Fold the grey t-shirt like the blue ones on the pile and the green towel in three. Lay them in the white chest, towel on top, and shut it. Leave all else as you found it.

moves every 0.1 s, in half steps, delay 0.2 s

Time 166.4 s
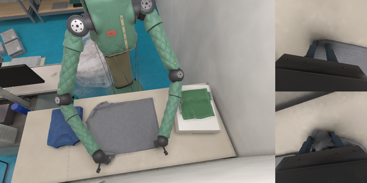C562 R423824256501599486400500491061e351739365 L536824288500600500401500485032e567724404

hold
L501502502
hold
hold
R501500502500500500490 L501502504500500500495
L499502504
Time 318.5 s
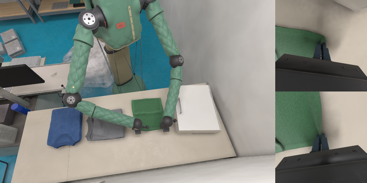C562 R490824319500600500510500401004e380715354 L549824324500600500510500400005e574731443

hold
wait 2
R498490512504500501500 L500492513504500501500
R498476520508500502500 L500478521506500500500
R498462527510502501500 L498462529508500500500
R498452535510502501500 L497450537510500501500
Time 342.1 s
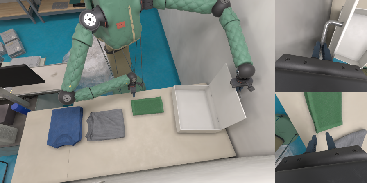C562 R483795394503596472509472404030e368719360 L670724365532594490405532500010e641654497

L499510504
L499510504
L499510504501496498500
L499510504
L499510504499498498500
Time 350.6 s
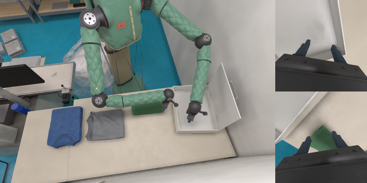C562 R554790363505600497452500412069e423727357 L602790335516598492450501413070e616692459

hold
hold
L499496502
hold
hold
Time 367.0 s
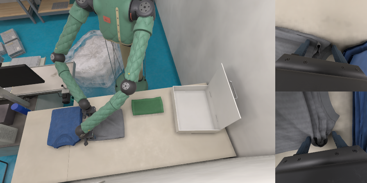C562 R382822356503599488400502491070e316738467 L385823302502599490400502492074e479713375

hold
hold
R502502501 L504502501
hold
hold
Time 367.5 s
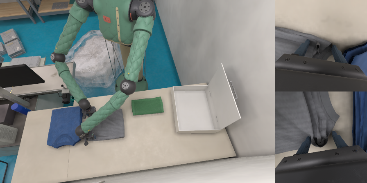C562 R382823356503599488400502491070e316738467 L385824302503599490400502492074e478714375

hold
hold
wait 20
R501502502501500498500
R501504502499500496495 L503502503499500502494
R504504501499500496500
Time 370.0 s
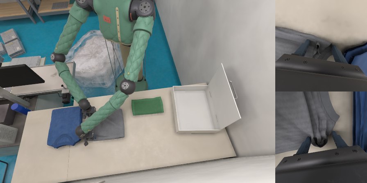C562 R382823356503599488400502491069e316738467 L385824302503599490400502492074e477714376

R506502502501500498490 L508502502499500502490
R506502502 L510504503
R506502502499500502495 L510504503499500502493
R508504502 L510502503
R508504502499500502494 L510502503501500502494
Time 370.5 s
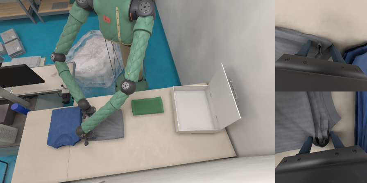C562 R383823356507599488401506491054e316739468 L386824302503599490400502491057e478714375

R508502502 L510504503
R508504502501500502495 L510504503499500502495
R510504503 L510504503
R508504502499500502494 L510504503499500502494
R508504502 L510502503
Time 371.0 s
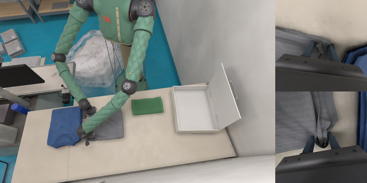C562 R384823356506599488401505491043e317739468 L387824302503599490400502491046e480714375

R508504502501500502494 L510504503500500500495
R508504502 L510504503
R506504502500500500495 L510502503499500502494
R508504502 L511504504
R507504504499500502493 L510504503499500502495
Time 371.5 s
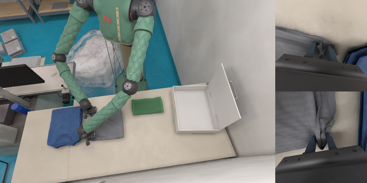C562 R386823356506599488401505491028e317739467 L389824302503599490400502491029e481714374

R510504503 L510504503
R508504502502500501493 L510504503500500500494
R508504502 L511504504
R507504504499500502493 L510504503500500500493
R507504504 L510504503
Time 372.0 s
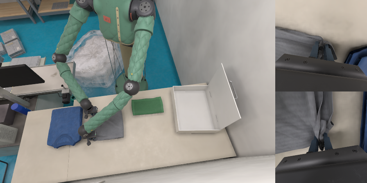C562 R387823356506599489401505491017e318740467 L390823302502599490400502491018e484714374

R508506502500500500494 L510504503500500500496
R510504503 L511504504
R509504505502500501495 L511504504499500502495
R509506505502500501495 L511504504499500502495
R510504503500500500495 L512504502500500500500
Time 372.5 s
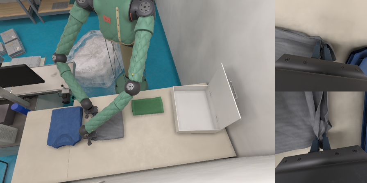C562 R388822356506599488401505491009e318740467 L392823303502599490400501491007e486714373

R507504504500500500495
R505504504500500500495
hold
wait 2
R503506503
hold
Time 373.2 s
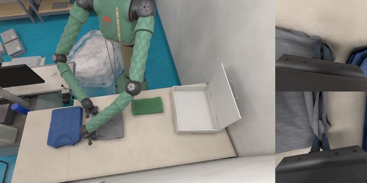C562 R389823356506599487401505491009e319740467 L393823303502599490400501491007e487714373

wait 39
R507494504502500501500 L511492504
R511482505 L516478503
R515468505501502502500 L518462501
R520456504501502504500 L522452503499502502500
R525452506501500504500 L528448504
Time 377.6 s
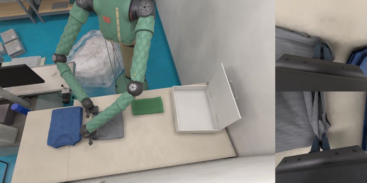C562 R390820357505599488400504491008e319740466 L394821303502599490400501491006e490713372

R530454505 L532450506498500501500
R532456504501500502500 L532454504e522480490
R534458504 L533458502
R534460504 L533458502498500499500
R534460504 L536460505
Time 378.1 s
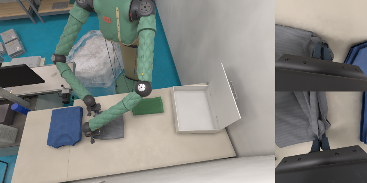C562 R398808357502599489400501492008e319737463 L402808303501599488400500492006e504706367

R536458505e515488473 L537456503498500499500
R534460506499500502500 L535458502498500499500
R530464505 L528464504498500499500
R522474505 L521474506
R510484503 L511486504
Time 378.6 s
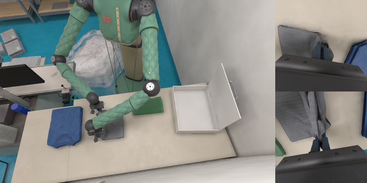C562 R407798358501599489400500492008e321735458 L412797304501599486400500492006e517699365

hold
hold
hold
hold
hold
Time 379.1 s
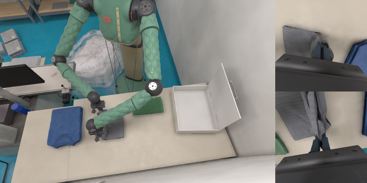C562 R409795358501599489400500492008e322734457 L414795304501599486400500492006e521698364

hold
R499496504 L499496504
hold
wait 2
R507486504 L507484504
R515472505499500502500 L516470503498500501500e505490497
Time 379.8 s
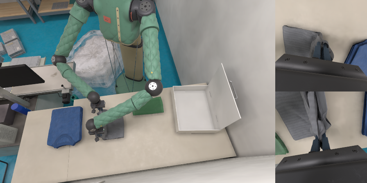C562 R409795358501599489400500492008e322734457 L414795304501599486400500492006e521697364

R524458503499500504500 L527456502497500503500e518482495
R530450503499500504500 L532450504499500504500e526484497
R532446504499500504500 L534446504499498504500e528484498
R530448503 L532446504
R529446502499498504500 L531446501499500502500
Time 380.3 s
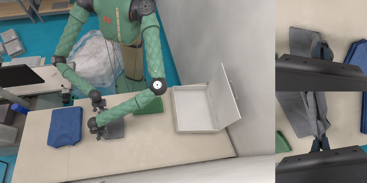C562 R414787359499599488400498492008e324732453 L419787304500599485400498492006e529692364

R529446502497498503500 L530446503499500504500
R529446502497500503500 L530446503499498504500
R525444501499498504500 L531442501499498504500e527482502
R521442500499496504500 L527440500497496503500e523476501
R517444499498496506500 L525442499496496505500e519478500
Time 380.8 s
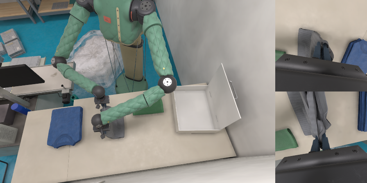C562 R422774359496599486401495491008e327729447 L428774305497599484401495491006e542686364

R513442498498496506500 L523442499496496505500
R512440495498494506500 L524440497496494505500
R510440495498494508500e512464468 L524442497498494506500
R508442494498494508500e510462467 L521442498498494506500
R503442490496492505500 L520442496496492505500
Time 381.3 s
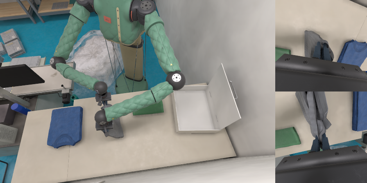C562 R427758357492598484401490487008e331722440 L436758304493598480401490487006e553679366

R496444486496490505500 L515442492494490506500
R487442481496486505500 L514442490494488506500
R484442478496484507500 L512442487496484505500e501482498
R480444475494484506500 L512444487496482505500
R480446475494484505500 L512444487494484505500
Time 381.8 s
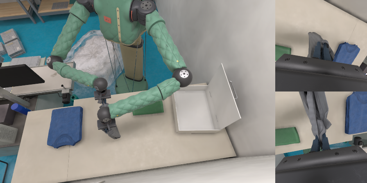C562 R428743353488597480404484478008e331712433 L441743301489596476404484479006e561674368

R480444475494482505500 L512444487494484505500
R480442475494482506500 L510442486494484506500
R480442475494484506500 L512442487494484506500
R484446478496484505500 L512446487494484505500e493486496
R485452481496486505500 L510452488496486505500e491486495
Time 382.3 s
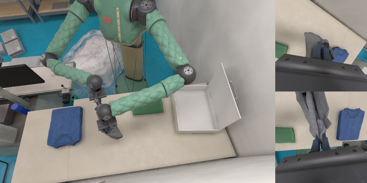C562 R423728345487595473409477464008e328700430 L445728297488595470409477465006e565668369

R488466486496490505500 L506464494497490503500
R494482494498494501500 L502480499
R498492501
hold
hold
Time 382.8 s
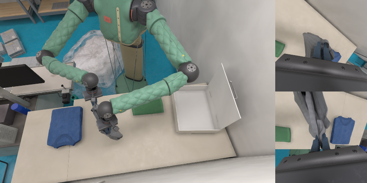C562 R420719340486594469414473456008e326693428 L447718294488593466414473457006e567664370

R499496504 L499496504
hold
hold
hold
hold
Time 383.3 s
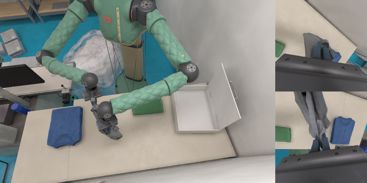C562 R419718340486594469414473456008e326693428 L447718293488593466414473457006e567664370

hold
hold
hold
hold
hold
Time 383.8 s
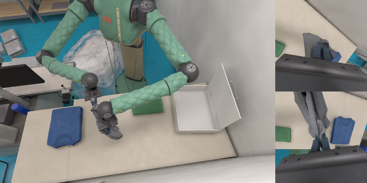C562 R419718340486594469414473456008e326693428 L447718293488593466414473457006e567664370

B500499503
B500499507
B500498510
B500497513
B500497515
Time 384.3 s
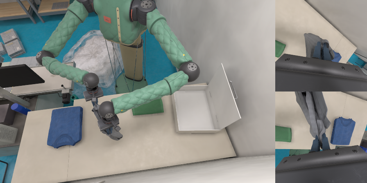C562 R422718339487594469415473455008e327693427 L450718293489593465414473456006e569664371

B500498513
B501499510
B501499507
hold
hold
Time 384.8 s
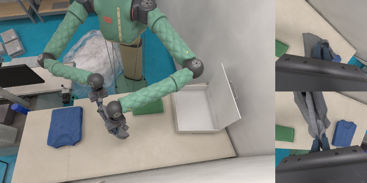C562 R430718338488594468417473451008e331693421 L460718293490593465417473452006e575664376

B500500501
B500500502
B500499502
B500499502
B500500503
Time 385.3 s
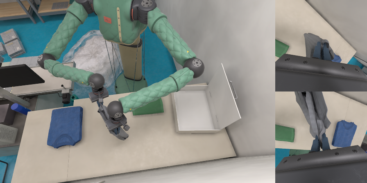C562 R430718338489594468417473450008e331693420 L461718293491593465417473451006e576664377

B500500504
B500499505
B500499505
B500499505
B500499506
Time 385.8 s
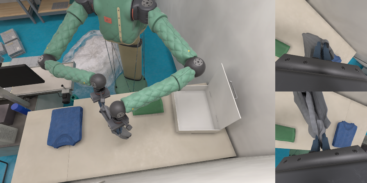C562 R433719337489594468418473449008e332693418 L465718293491593465418473450006e578664379

B500498507
B500498507
B500499507
B500499507
B500499507
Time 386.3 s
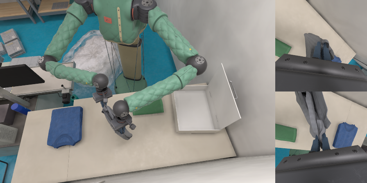C562 R437718337490594468419473447008e334693416 L469718294492593465419473448006e581664382

B500499508
B500498509
B500498509
B500498508
B500499508
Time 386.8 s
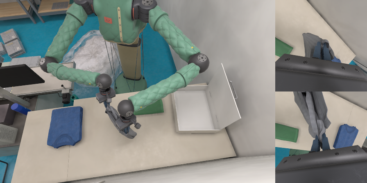C562 R442718337491594467421473445008e337693412 L476718294493593464421473446006e584664386

B500499509
B500498509
B500498509
B501499509
B501499509
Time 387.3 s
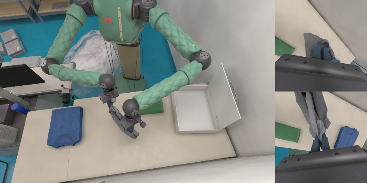C562 R448718337492594467423473442008e340693408 L483718295494593464422473443006e588664390

B500498508
B500498508
B500498508
B500499508
B500499508
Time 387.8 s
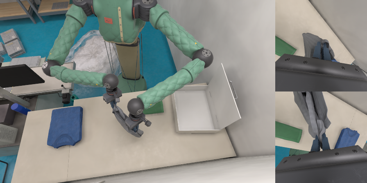C562 R453718336493594467425473440008e344693405 L490718296495593464424473441006e592664395

B500499508
B500498507
B500499506
B500499506
B500499506
